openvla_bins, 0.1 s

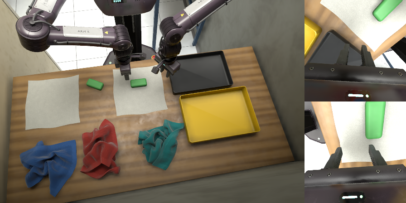R -132 -151 1058, -3 33 94, 15 93 -32, 63. L 62 -139 989, -4 33 94, -71 -67 20, 28. Base. Camera 1012, 3 -33 -94

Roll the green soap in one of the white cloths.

124 126 130 128 128 128 145 126 122 137 128 132 141 64 128 128 128
